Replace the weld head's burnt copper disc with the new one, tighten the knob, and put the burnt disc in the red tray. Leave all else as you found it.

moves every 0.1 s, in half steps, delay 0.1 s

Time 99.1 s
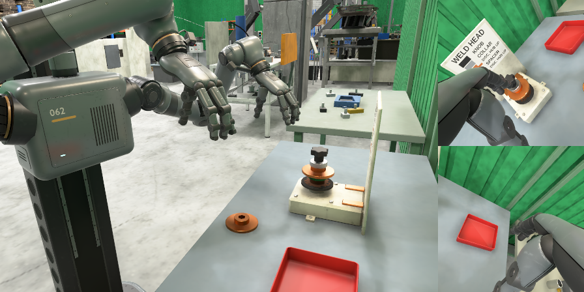C521 R489547395500600501573500432096t517487622i529606624m506607625r482607621e400517361 L537567483501600500427501568096t517513622i529394623m506393625r482393621e479580553

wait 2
Rr501490501
Rr504458495
Rr505437468
Rr504449448
Rr501477454
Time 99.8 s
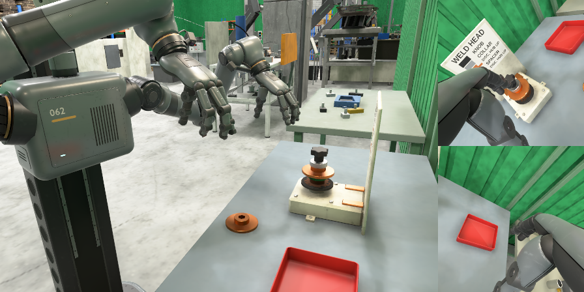C521 R489547395500600501573500432096t517487622i529606624m506607625r486563614e400517361 L537567483501600500427501568096t517513622i529394623m506393625r482393621e479580553

hold
Rr500500492
hold
hold
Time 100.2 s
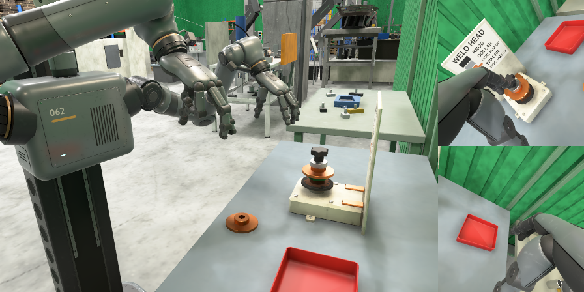C521 R489547395500600501573500432096t517487622i529606624m506607625r487540567e400517361 L537567483501600500427501568096t517513622i529394623m506393625r482393621e479580553

Lr501511501
Lr504542495
Lr505563468
Lr504551450
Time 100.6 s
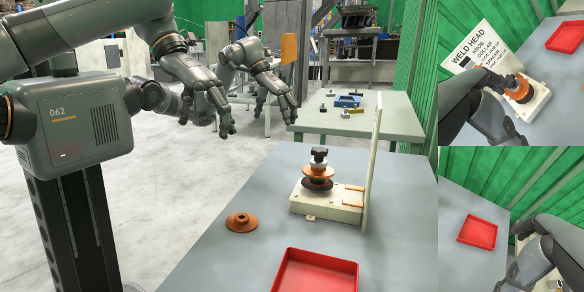C521 R489547395500600501573500432096t517487622i529606624m506607625r487540567e400517361 L537567483501600500427501568096t517513622i529394623m506393625r486437614e479580553

Lr501524457
hold
Lr500501493
Lr500500495
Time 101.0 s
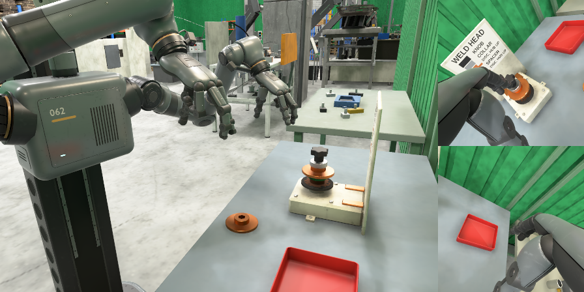C521 R489547395500600501573500432096t517487622i529606624m506607625r487540567e400517361 L537567483501600500427501568096t517513622i529394623m506393625r487461571e479580553

Lr500499496
R498504505504498500500
R498510514509496500500
R496516524515494499500e496504496
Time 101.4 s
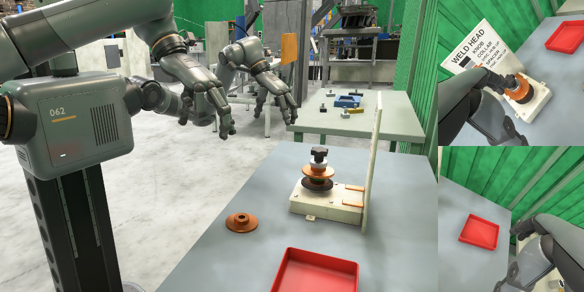C521 R489548397500600504574502433096t517487622i529606624m506607625r487540567e400519360 L537567483501600500427501568096t517513622i529394623m506393625r487460567e479580553

R495520534522494500500e492504493
R492522542528492502500e490510489
R487524551534492501500e487516487
R485522559543492501500e484516486
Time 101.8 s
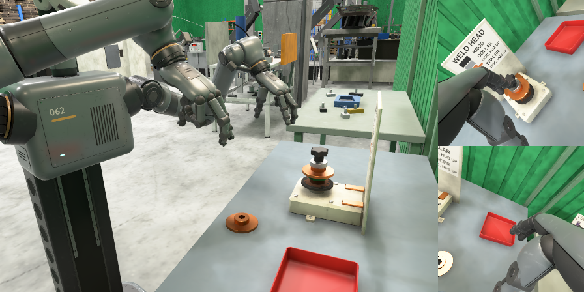C521 R488553407500597524578516439096t517487622i529606623m506607625r487540567e398520358 L537567483501600500427501568096t517513622i529394623m506393625r487460567e479580553

R480518568550494502500e483520484
R477508574557496503500e482524482
R474500578564498504500e479528481
R474486578571504507500e474528479
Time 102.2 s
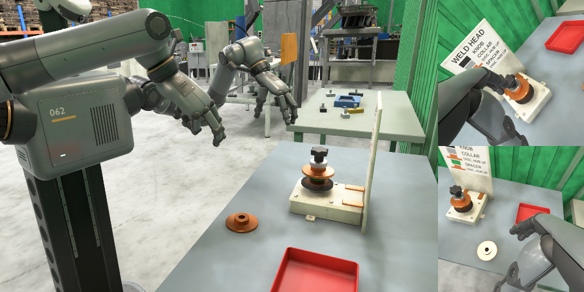C521 R483555425497578562579540454096t517487622i529606623m506607625r487540567e394525355 L537567483501600500427501568096t517513622i529394623m506393625r487460567e479580553

R476472572577510511500e472528480
R480454563582516513500e467530478
R489434546589524518500e465532479
R500414522595534524500e464530482
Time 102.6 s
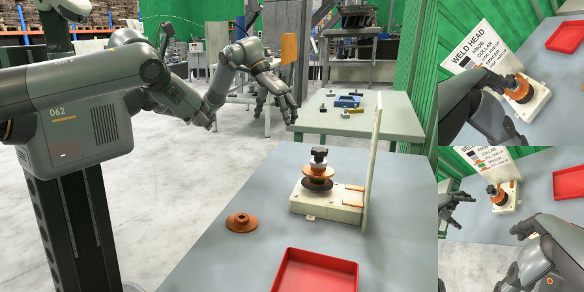C521 R479543440503527596570568478096t517487622i529606623m506607625r487540567e388531351 L537567483501600500427501568096t517513622i529394623m506393625r487460567e479580553

R513396494598542532500e460528482
R522384464604546538500e459528485
R529384437607548545500e454524485
R534394407611550552500e454520487
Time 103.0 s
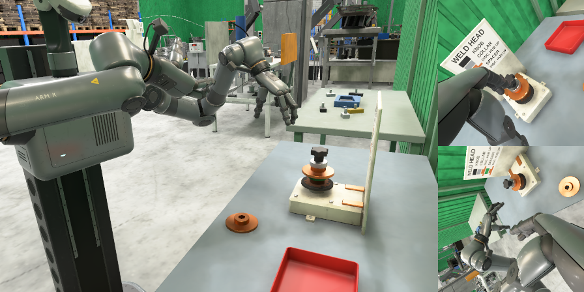C521 R484520435533466588551585513096t517487622i529606623m506607625r487540567e381535348 L537567483501600500427501568096t517513622i529394623m506393625r487460567e479580553

R534412385613548556500e454512492
R531438369616546558500e453510495
R524468363615544561500
R515500363615542561500
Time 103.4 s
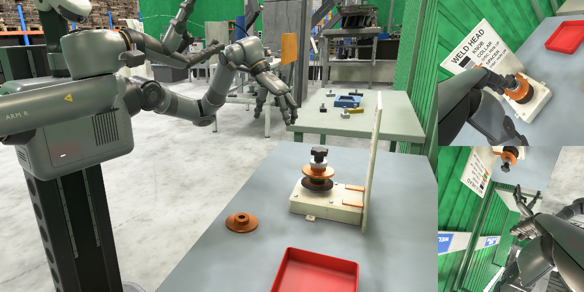C521 R493502402581443512531560574096t517487622i529606623m506607625r487540567e368537346 L537567483501600500427501568096t517513622i529394623m506393625r487460567e479580553

R507528369614540559500
R495554382612538558500e455510500
R483572399606538557500e456506502
R470584417602540557500e457500503
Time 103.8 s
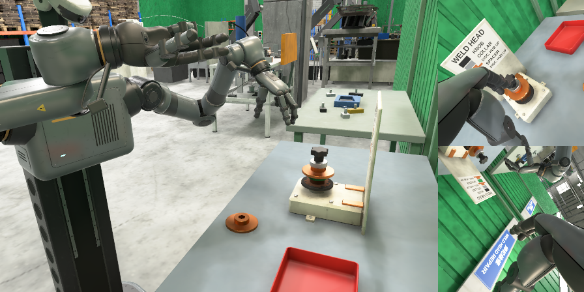C521 R492513377591488461540508591096t517487622i529606623m506607625r487540567e360539346 L537567483501600500427501568096t517513622i529394623m506393625r487460567e479580553

R459590436596540555500e461494506
R450594453588540552500e463494507
R445592469580540549500e465496506
R438588484575540548500e468496507
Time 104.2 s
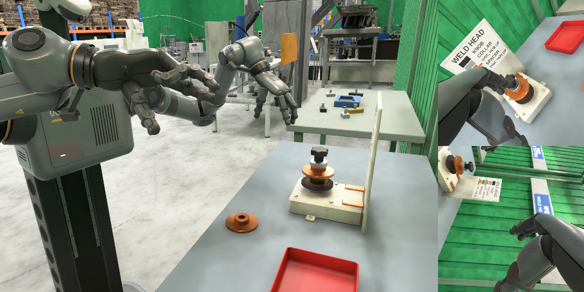C521 R479538363563562453574469559096t517487622i529606623m506607625r487540567e349538348 L537567483501600500427501568096t517513622i529394623m506393625r487460567e479580553

R436580496565538546500
R436572505556536541500
R438562511548534539500
R442554513542530535500e483496506
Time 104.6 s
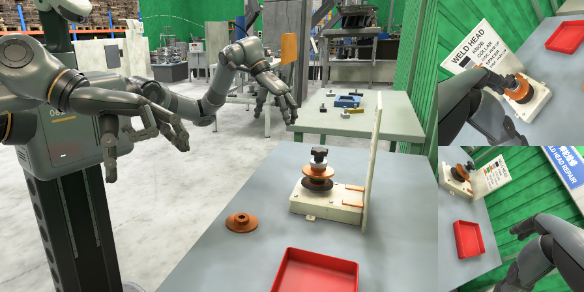C521 R464556365528593476595477521096t517487622i529606623m506607625r487540567e342536350 L537567483501600500427501568096t517513622i529394623m506393625r487460567e479580553

R448544512534526532500e488500504
R453536514528522529500
R462528512522518522500
R471520510515514517500
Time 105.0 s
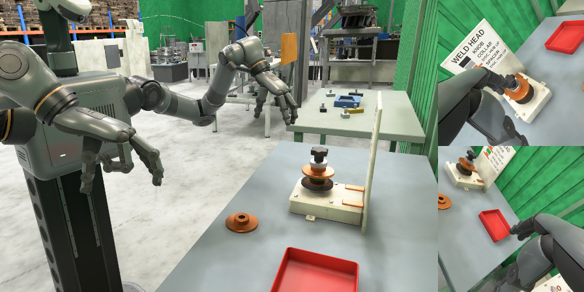C521 R453564369506600495600494500096t517487622i529606623m506607625r487540567e339535351 L537567483501600500427501568096t517513622i529394623m506393625r487460567e479580553

R479514508509510513500
R488506504505504506500
hold
R500500500500500500500
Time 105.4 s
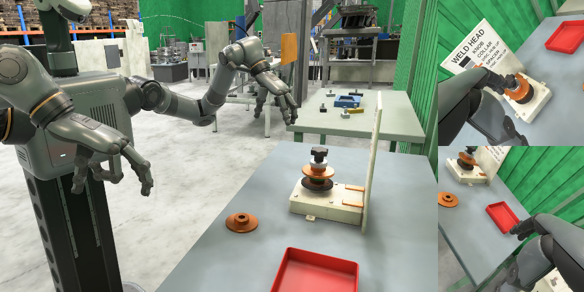C521 R449566370500600500600500496096t517487622i529606623m506607625r487540567e338534352 L537567483501600500427501568096t517513622i529394623m506393625r487460567e479580553

hold
hold
B500500501
B502500508
B506500521
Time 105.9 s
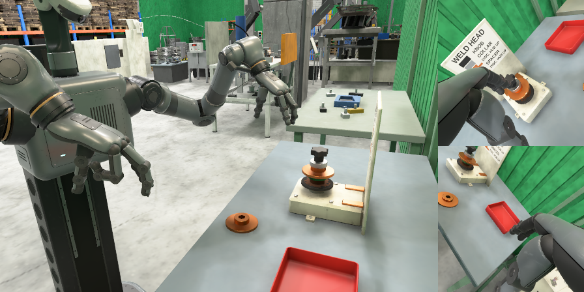C521 R450566371500600500600500496096t517487622i529606623m506607625r487540567e339534351 L537567483501600500426501567096t517513622i529394623m506393625r487460567e479580553

L501500502 B510500535
R506502499 B513501546
B515501555
B517501562
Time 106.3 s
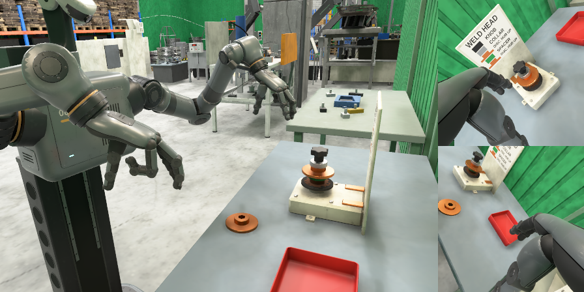C521 R468566376500600500600500509096t517487622i529606623m506607625r487540567e360534343 L539567500501600500418501557096t517513622i529394623m506393625r487460567e471580562

R499498503 L499500503 B519501568
L499500503 B520501573
B521502576
B521502575
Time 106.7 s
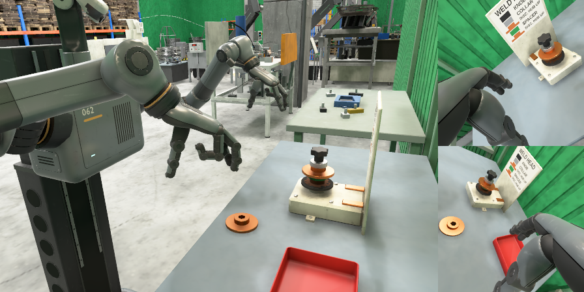C521 R491566389500600500596500528096t517487622i529606623m506607625r487540567e387534336 L537567524501600500409501540096t517513622i529394623m506393625r487460567e461580570

R501500502 B520502571
B519501566
B517501560
B515501552
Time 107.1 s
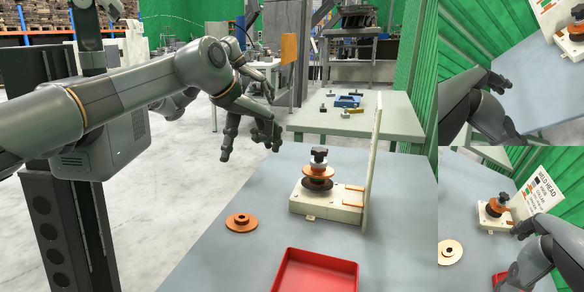C521 R514566409500600500588500548096t517487622i529606623m506607625r487540567e425535335 L530567551501600500402501520096t517513622i529394623m506393625r487460567e445580579

B512501542
L499500498 B508501530
R496498497 B505501518
L498496496
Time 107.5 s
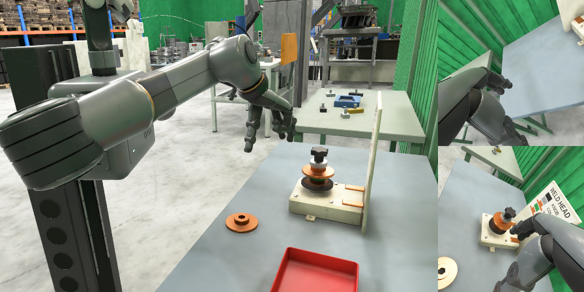C521 R524566422500600500581500558096t517487622i529606623m506607625r487540567e447535338 L523567564501600500400501508096t517513622i529394623m506393625r487460567e434580583

R498500496
L501500497
hold
R500500500
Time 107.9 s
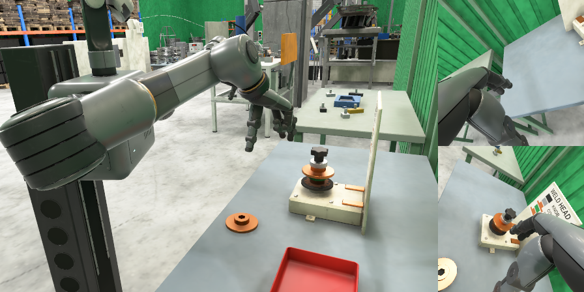C521 R524566422500600500581500559096t517487622i529606623m506607625r487540567e449534338 L523567564501600500400501508096t517513622i529394623m506393625r487460567e434580583

hold
hold
R512502512500502500500t500503501i500497501m500497500 B500500500
R529506526500506500500t500508502i499492501m500491500
R547510541500508500500t500512502i499489501m500488500
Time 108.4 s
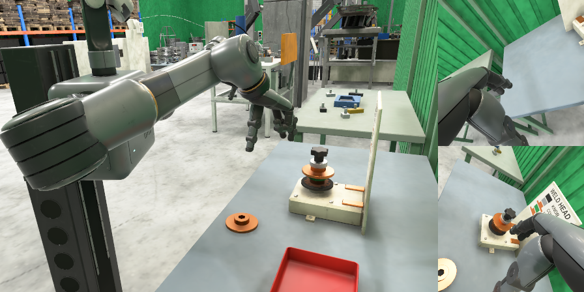C521 R526567424500600500582500557096t517488622i529604624m506605625r487540567e454537340 L523567564501600500400501508096t517513622i529394623m506393625r487460567e434580583

R560512553500510500500t500510501i499488500m500488500
R565514559500512500500t500511500i499490500m500489500
R566514561499514498500t500508501i500497501m500496500r500500499
R566512561499514498500t500499500i500499500m500499500r500500501
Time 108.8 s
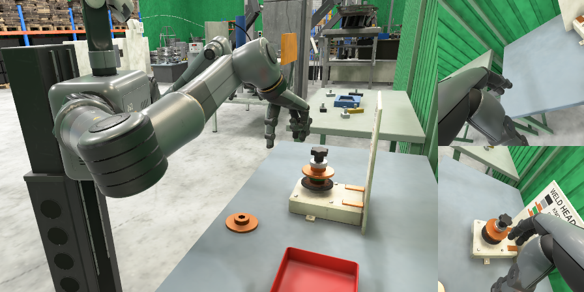C521 R538569433499600500586501552074t517501624i528591625m506592625r487540567e468542347 L523567564501600500400501508096t517513622i529394623m506393625r487460567e434580583

R569512562502514499500t500502500i500498500m500498500r500500501
R569514562502514499500t500509500i500496500m500494500r500500499
R568516560499514498500t501525498i499490500m500487498r500500497
R562522556501512497500t500498499i500499500m500499500r500500499
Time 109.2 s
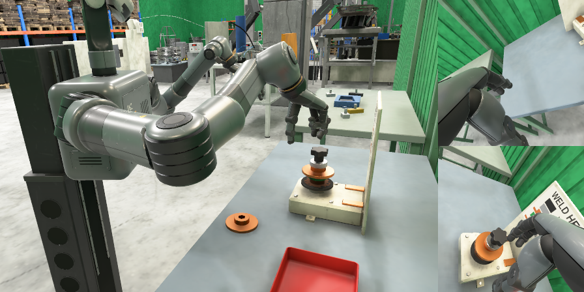C521 R553572447499600500591501542065t517506624i527588625m506588625r487540567e484545361 L523567564501600501400501508096t517513622i529394623m506393625r487460567e434580583

R554530549501510497500t500493499m500504500r500500501
R536534531501506497500t499488500e520508537
R518532513501504497500
R507518501
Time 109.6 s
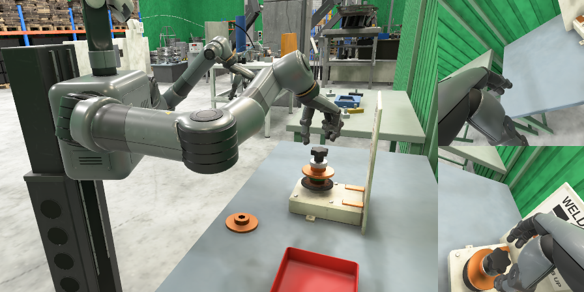C521 R565579457499600500594501535062t517508624i527586625m506587624r487540566e492547374 L523567565501600500400501507096t517513622i529394623m506393625r487460567e434580583

R502506499
hold
hold
R509512496
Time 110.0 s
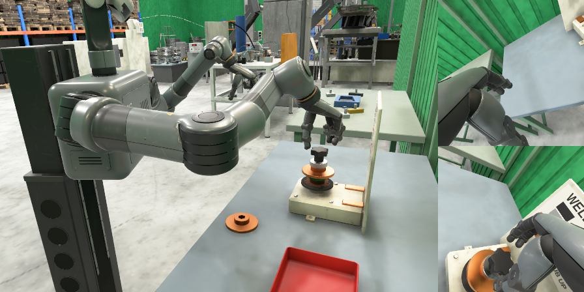C521 R566581457500600500594500535064t517506624i527587625m506588624r487540566e493548374 L523567564501600500400501508096t517513622i529394623m506393625r487460567e434580583

R516524492
R513530494
R508528498
R511516504500500500500
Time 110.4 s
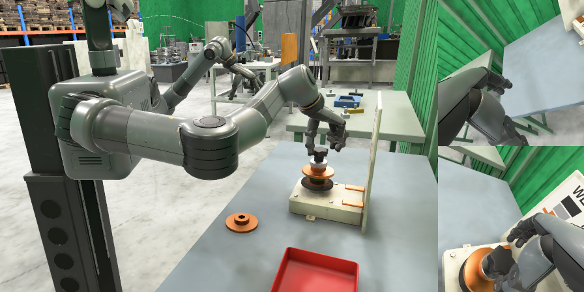C521 R568587456500600500594500535064t517506624i527587625m506588624r487540566e493551374 L523567564501600500400501508096t517513622i529394623m506393625r487460567e434580583

R516504510
R521500505
R525500496
R532498493t501506500
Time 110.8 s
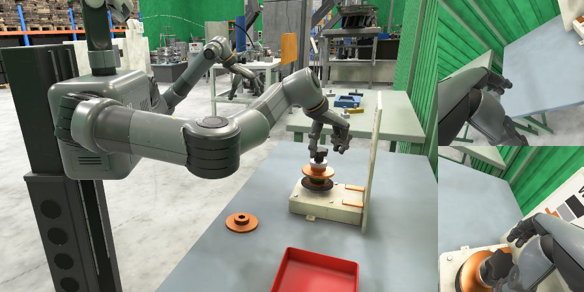C521 R572588456500600500594500535071t516499623i527587625m506588624r487540566e494551377 L523567564501600500400501508096t517513622i529394623m506393625r487460567e434580583

R538498497t501509501
R538498510t503511501
R533498526t504511501
R520498539t506511501
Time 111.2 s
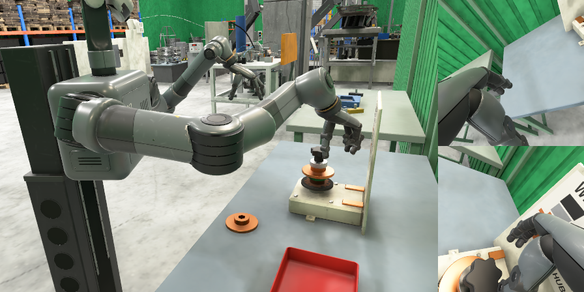C521 R580588456500600500594500535066t513505623i527587625m506588624r487540566e496551382 L524567564501600501400501508096t517513622i529394623m506393625r487460567e434580583

R505498547t507508500 L497500504
R488500544t508503500 L497500504
R475500535t507497500e502496508
R465500520t504493500 L499498498
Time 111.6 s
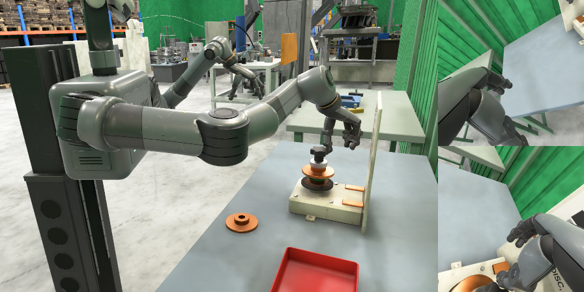C521 R580588465500600500594500535054t519516623i527587625m506588624r487540566e498550388 L523567565501600500400501507096t517513622i529394623m506393625r487460567e434580583

R461500506t502491500
R462502490t499489500
R467502474t497488500 L501500497
R479500461t495489500
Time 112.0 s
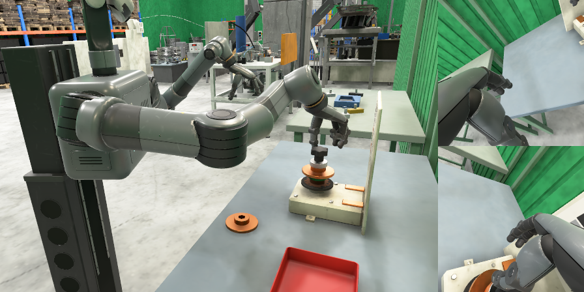C521 R573587466500600500594500535059t523512623i527587625m506588624r487540566e497551385 L523567565501600500400501507096t517513622i529394623m506393625r487460567e434580583

R494500456t494490500 L500498496
R511500454
R522500460t492500500
R532500475t491505500
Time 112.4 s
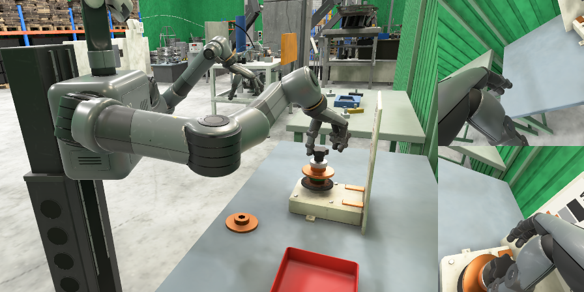C521 R571587458500600500594500534074t521496623i527587625m506588624r487540566e494551378 L523567564501600500400501508096t517513622i529394623m506393625r487460567e434580583

R539500494t493508500 L499502503
R538498510t496510500 L500502504
R531498522t500510501 L500502504
R520498535t503509501 L499500503
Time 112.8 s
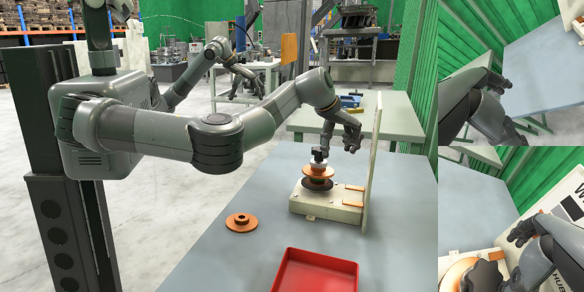C521 R579587456500600500594500534069t510501622i527587625m506588624r487540566e495551380 L523567564501600500400501508096t517513622i529394623m506393625r487460567e434580583

R507498541t506508501e513490536
R490498543t508505501
R477500538t508500501
R464500527t508495501
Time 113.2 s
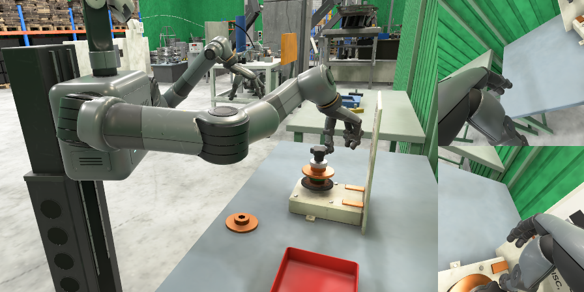C521 R581587464500600500594500535055t512516623i527587625m506588624r487540566e498549387 L524567564501600500400501508096t517513622i529394623m506393625r487460567e434580583

R458502510t506491500
R461502488t504489500 L498498496
R467502474t501488499 L500498496
R479500461t497489499 L502498495
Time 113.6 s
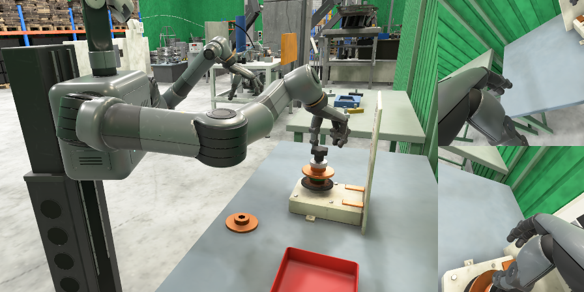C521 R572587466500600500594500535060t524510624i527587625m506588624r487540566e497551383 L523567565501600500400501507096t517513622i529394623m506393625r487460567e434580583

R491500455t495490499
R508500454t494493500
R522500460t493499500 L503500496
R534500474t493503500
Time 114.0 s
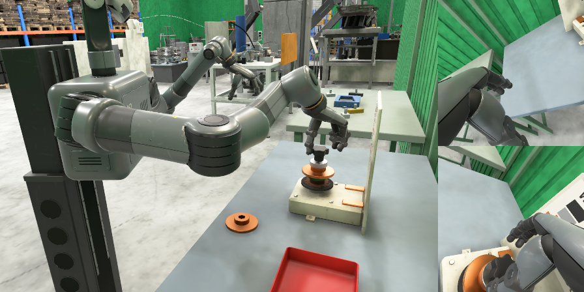C521 R572587457500600500594500534074t522496623i527587625m506588624r487540566e494551377 L523567564501600500400501508096t517513622i529394623m506393625r487460567e434580583

R539500489t492508500 L503502501
R538500510t494509500 L500502504
R533500526t497509500
R522498536t501509501e515488539 L498500505
